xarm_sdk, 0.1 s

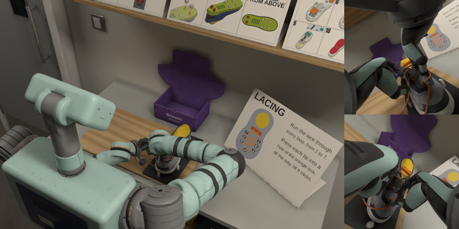R 465 -5 100, 2 10 -99, 100 -7 1, 0, tips 15 34 90, 16 44 91, 5 37 53. L 469 39 106, 44 -34 -83, -89 -3 -46, 2, tips 15 -29 90, 15 -51 92, 6 -37 57. Base. Camera -366 -492 1150, 66 37 -65, 49 -87 0
right.set_servo_cartesian([464.8, -5.4, 100.0, 179.4, -5.9, 86.0])
right.set_gripper_position(0)
right.move_thumb(14.7, 33.7, 89.9)
right.move_index(15.8, 44.4, 91.3)
right.move_middle(5.3, 37.3, 52.7)
left.set_servo_cartesian([469.2, 39.2, 105.7, -151.0, -18.1, -98.1])
left.set_gripper_position(25)
left.move_thumb(14.8, -28.8, 90.0)
left.move_index(15.1, -51.1, 91.8)
left.move_middle(5.6, -36.6, 57.0)
base.move(0.0, 0.0, 0.0)

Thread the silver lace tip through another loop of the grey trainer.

right.set_servo_cartesian([465.5, -7.0, 100.7, 179.3, -5.0, 86.0])
right.move_thumb(15.5, 39.2, 86.8)
right.move_index(16.5, 38.8, 88.4)
right.move_middle(5.3, 36.8, 53.4)
left.set_servo_cartesian([469.7, 39.7, 107.5, -150.5, -18.1, -98.2])
left.set_gripper_position(27)
left.move_thumb(14.2, -28.8, 90.1)
left.move_index(15.5, -50.7, 91.6)
left.move_middle(5.6, -36.6, 60.4)
base.move(0.0, -0.1, 0.0)
